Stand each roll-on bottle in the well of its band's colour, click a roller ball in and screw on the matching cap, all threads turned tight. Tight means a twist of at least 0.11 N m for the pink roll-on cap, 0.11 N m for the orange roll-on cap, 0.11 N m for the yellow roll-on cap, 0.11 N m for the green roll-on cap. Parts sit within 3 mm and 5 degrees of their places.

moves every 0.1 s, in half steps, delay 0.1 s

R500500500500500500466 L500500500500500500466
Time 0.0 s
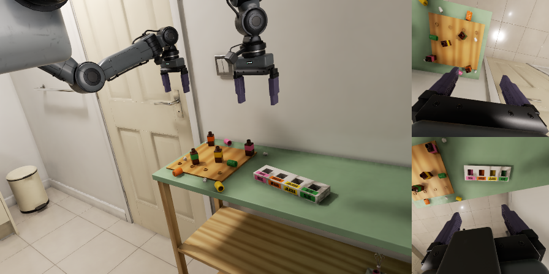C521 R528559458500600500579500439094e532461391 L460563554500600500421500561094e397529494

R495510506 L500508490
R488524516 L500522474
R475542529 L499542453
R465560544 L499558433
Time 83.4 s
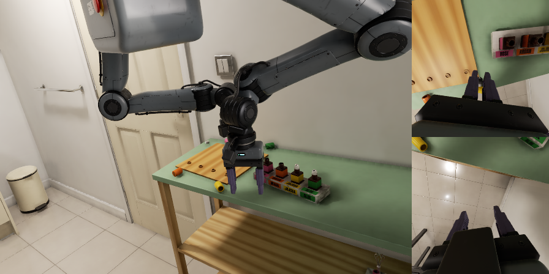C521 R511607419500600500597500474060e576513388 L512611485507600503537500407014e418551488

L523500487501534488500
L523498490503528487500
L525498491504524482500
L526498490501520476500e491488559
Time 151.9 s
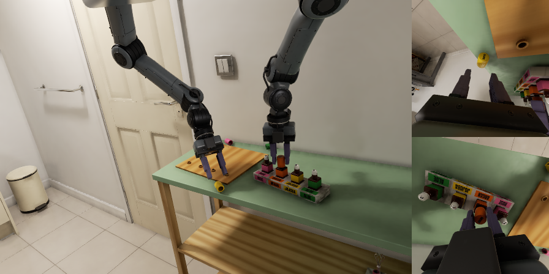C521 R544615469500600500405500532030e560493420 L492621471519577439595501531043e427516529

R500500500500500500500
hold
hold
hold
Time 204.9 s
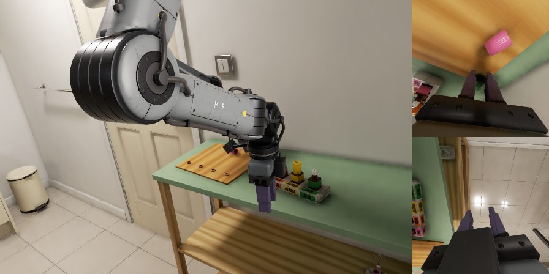C521 R521607402500600500458500409038e475512335 L525626526536592483542500591023e440516531

L460500476499536502500
L460500476499536502500
L462500477498536499500
L460500476498536499500
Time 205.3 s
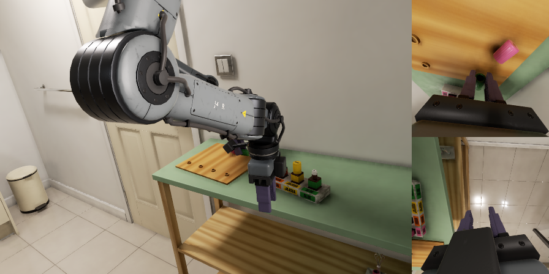C521 R521607402500600500458500409038e475512335 L516626521530592474565500576023e438513535

L460500476500534500500
L463502479500532500500
L469506481499528502500
L481514488499518502500
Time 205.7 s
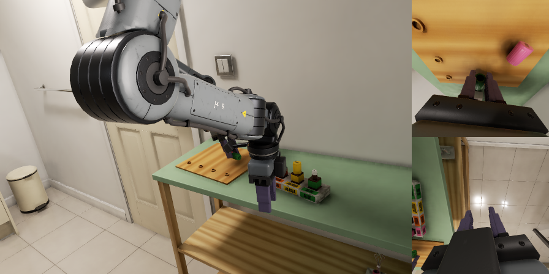C521 R521607402500600500458500409038e475512335 L508626516523591467583500556023e437512537

L494518495500508500500
L497514498
L498510499
L499506502
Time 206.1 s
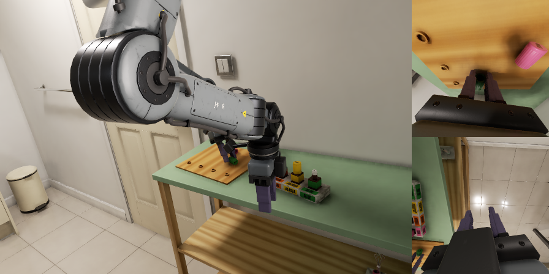C521 R521607402500600500458500409038e475512335 L505629514520591464587500549023e439512536

hold
hold
hold
L500500500500500500520
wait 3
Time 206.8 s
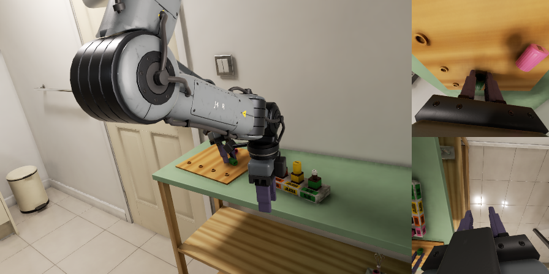C521 R521607402500600500458500409038e475512335 L505630514520591464587500549023e439513536

hold
hold
hold
hold
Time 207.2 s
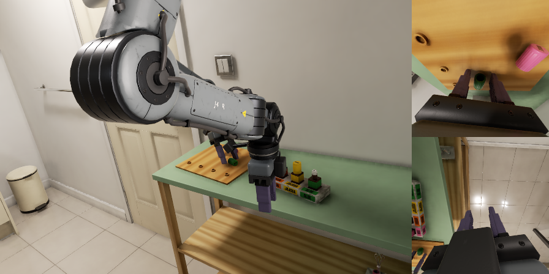C521 R521607402500600500458500409038e475512335 L505630514520591464587500549043e439513536

hold
hold
L500484500
L500468500502500501500
L500466500509500505500
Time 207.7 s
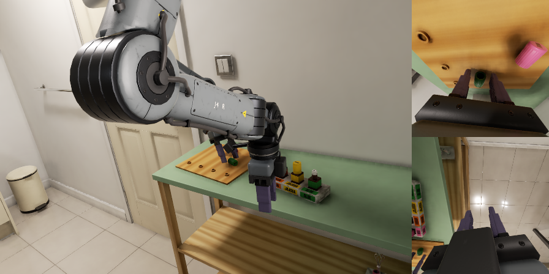C521 R521607402500600500458500409038e475512335 L505628514520591465587500549043e438512537

L502472497517500511500
L504484495524500514500
L504494498530500516500
L501498496532500518500
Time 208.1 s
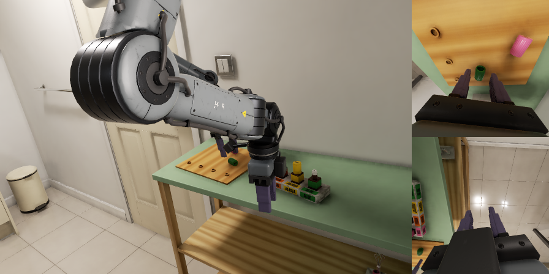C521 R521607402500600500458500409038e475512335 L505623514512597479587500549043e437510539

L502498497532498518500
L502498497531498519500
L502498497532500520500
L502498497534500519500
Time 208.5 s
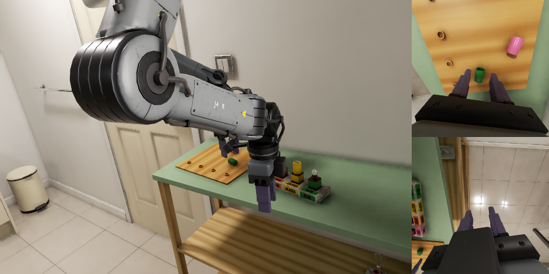C521 R521607402500600500458500409038e475512335 L506622513498600503587500550043e443513535

L502496497534500519500
L501494498532500520500
L501494496532498520500
L501494496534498519500
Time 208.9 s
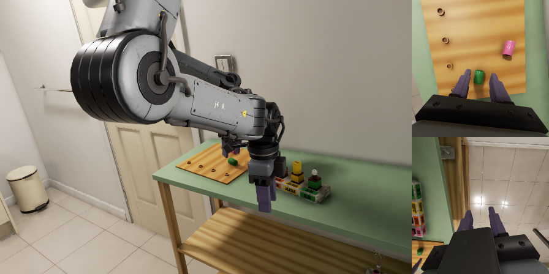C521 R521607402500600500458500409038e475512335 L506621513484595527587500550043e453518526

L501494496532500518500
L501494496531500519500
L501494496529500518500
L501494496520500513500
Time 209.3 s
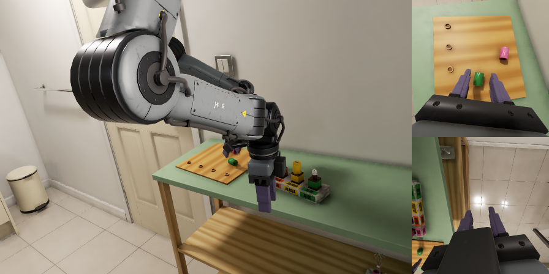C521 R521607402500600500458500409038e475512335 L506620512471583549586500551043e463521514

L498496499514500508500
hold
L501500498
hold
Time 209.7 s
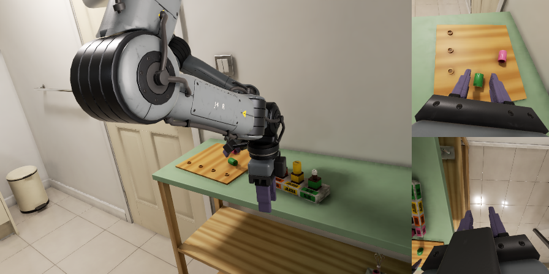C521 R521607402500600500458500409038e475512335 L506619511467576556586500551043e468522508

hold
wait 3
L497518500
L497536500
L500540500
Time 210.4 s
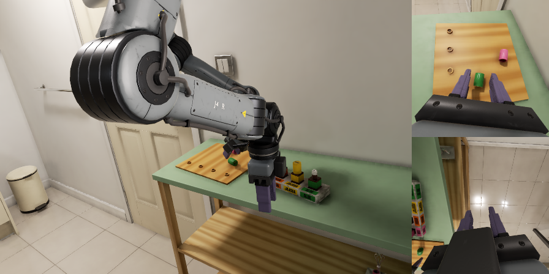C521 R521607402500600500458500409038e475512335 L506622511467576556586500550043e469522507

L503536500500500500460
L502528501500500500460
L502518501500500500460
L500510500
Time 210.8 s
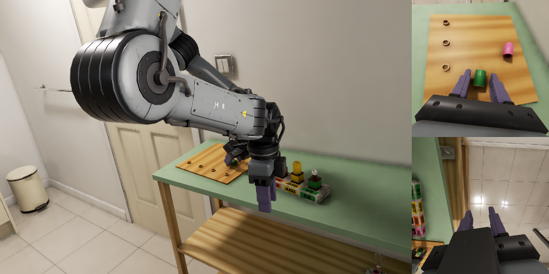C521 R521607402500600500458500409038e475512335 L506629512467576556586501551043e476520503

hold
L500500500498500499463
hold
hold
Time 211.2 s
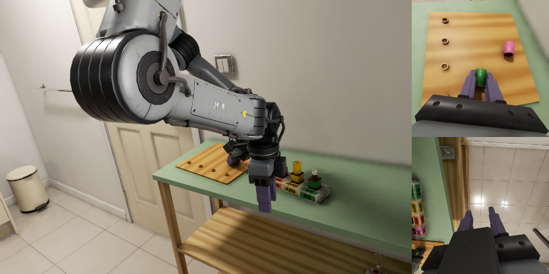C521 R521607402500600500458500409038e475512335 L506630512467577555586500551024e476520503

hold
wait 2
R526490513500490500504 L502478494498500499500
R553480527500480500500 L508454486494500498500
R576484540500474500500 L524440476483498492500
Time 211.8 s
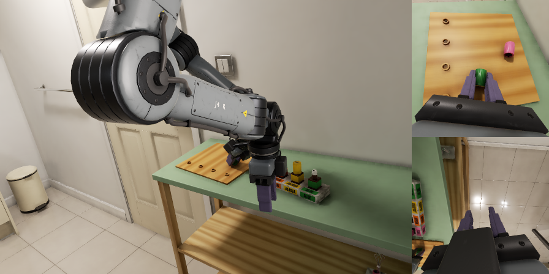C521 R523606403500600500461500408038e475513336 L506628510468577555586500551024e474521504

R583494543500470500500 L538434459474496485500
R588500544500468500500 L547434450471496482500
R585502541500468500500 L549438447469494481500
R575508537500472500500 L549450447469494481500e460516476
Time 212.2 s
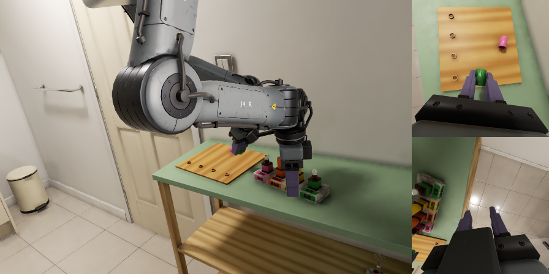C521 R541604412500600500482500402042e481522350 L514614502475588540585500552024e464523508

R560516530500476500500 L547466448469496481500e468512480
R533512516498474499500 L546482445468496480500e487504497
R512504504498466499500 L552490444467496477500
R500500500500438500500 L549498444469496478500
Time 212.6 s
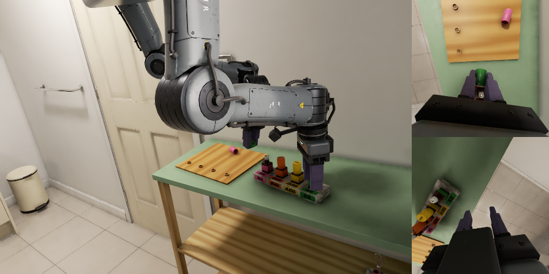C521 R554606418500600500503500400042e492527359 L524606491488598517583501555024e459525505

R499500502502408501500 L547500443469496478500
R500500500500396500500e549498480 L551500446467494477500
R500500500500396500500 L551498446467496477500
R501500498500394500500 L551498446467496477500
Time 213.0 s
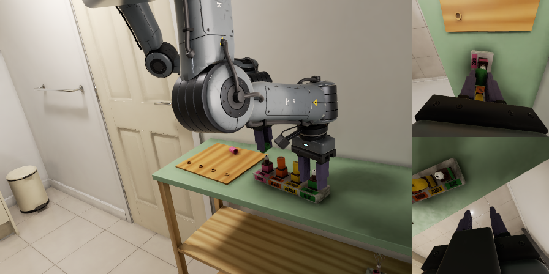C521 R554607419501600500569499427042e503526354 L536606477506599490581500558024e458525508

R500500500499394502500 L549498444469496475500
R500500500499394502500 L549498444470496476500
R500500500502396501500 L548496446470496476500
R501500498502396501500 L551496446469494475500
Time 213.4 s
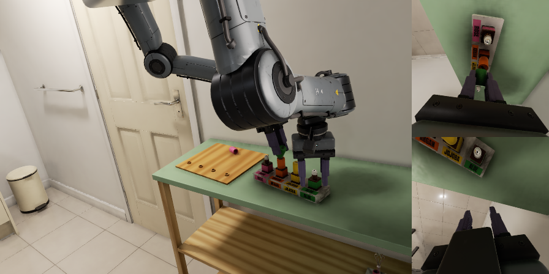C521 R553606419501600500600499490042e514524351 L546605466521593471580500560024e458525507

R498500499499400502500 L549496444469494475500
R499500502499426502500 L549496447470496476500
R500500500500456500500 L548498449470496476500
R500500500500480500500 L542512454475496477500
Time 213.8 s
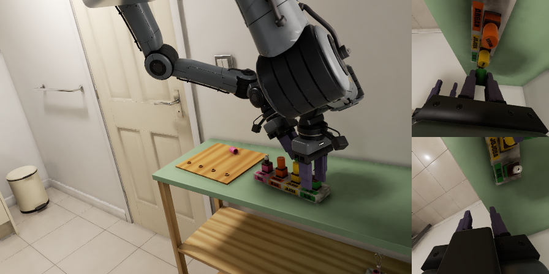C521 R554607418500600499580500560042e529519347 L558604453540577450578500563024e461526501

L533526462479496481500
L519520479487498490500
hold
hold
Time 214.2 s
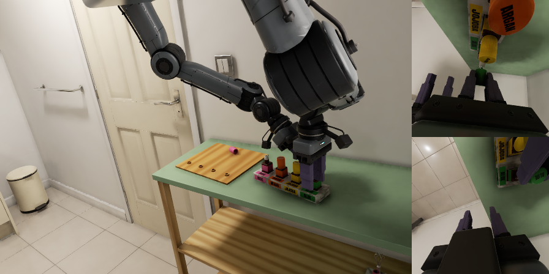C521 R553607418500600499576500565042e530519347 L564607446549565442577500564024e466525497

hold
hold
hold
hold
L498510499
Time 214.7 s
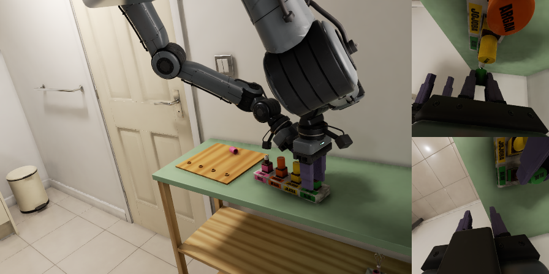C521 R554607418500600500576500564042e530519347 L564608446549565442577500564024e466525497

L498520499
L498524499
L500524500
L502520501
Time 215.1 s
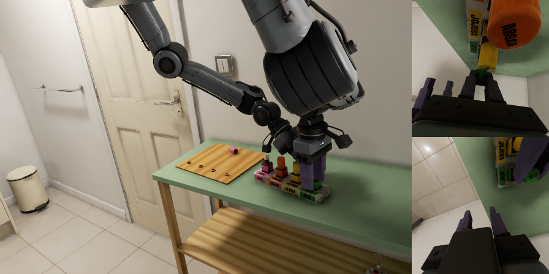C521 R554607418500600500577500564042e530519347 L564612446549565441577501564024e469524495

L500512500
L500506500
hold
hold
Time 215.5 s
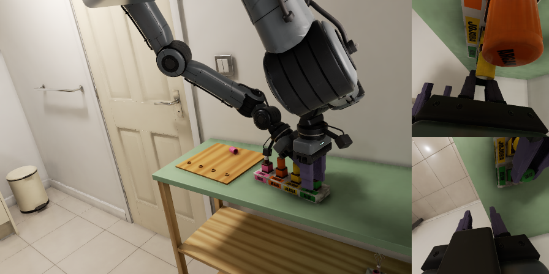C521 R554607419500600500577500564042e530519347 L564614446549565442577500564024e470524495

L498504499500500500512
hold
hold
hold
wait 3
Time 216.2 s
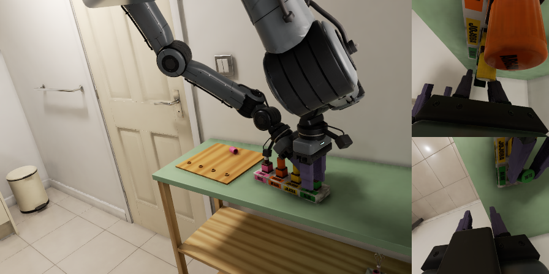C521 R554607418500600500577500564042e530519347 L564614446549565442577500564036e471524494

hold
L499486502
R500500503500498500500 L498470503
R507496521500488500500 L490462515503500500500
R515492542500478500500 L482460532506502502507
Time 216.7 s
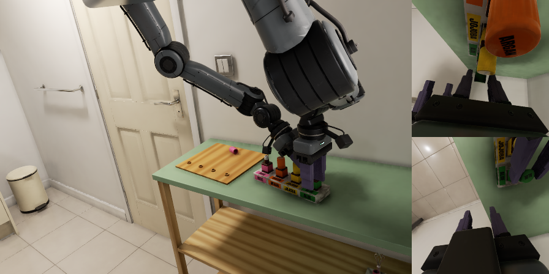C521 R554607419500600500576500565042e530519347 L564611446549565442577500564036e468525496

R523494559502472501500 L468474556509504505500
R523498564502468501500 L456488575513506506500
R522500563500466500500 L446500585515508507500
R522500563500466500500 L447502590515508507500
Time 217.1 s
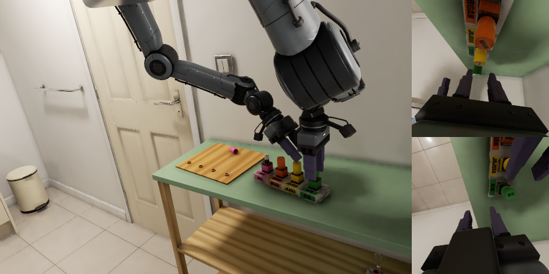C521 R558605430500600500561500579042e536520358 L557605458545571446578498562036e457526504

R523502561500468500500 L445504592518506506500
R519508556500470500500 L445504592518506506500
R512524540500478500500 L445504589515506507500
R509536525500486500500 L445502592516506505500
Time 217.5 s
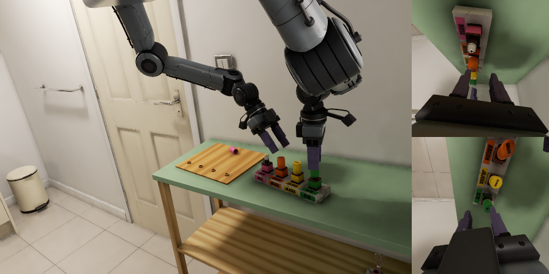C521 R563607444500600500538500592042e543519373 L543606480538580454582493557043e446522519

R504536511 L444502591518506506500
R502530504 L444502591518506506500
R502516501501500498500 L448502592516506505500
L447504593516506505500
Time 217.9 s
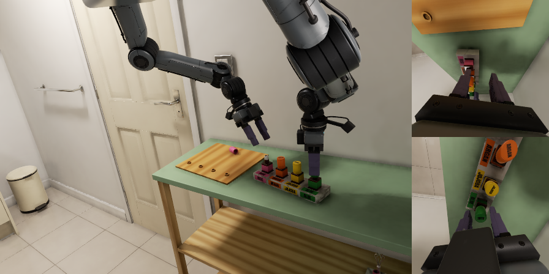C521 R564614447500600500534500594042e544519376 L531606501533587464585490552043e438517529

L447504593519506505500
R498500499 L448508589518506504500e466478527
L450518583515504504500
L453530575515504504500
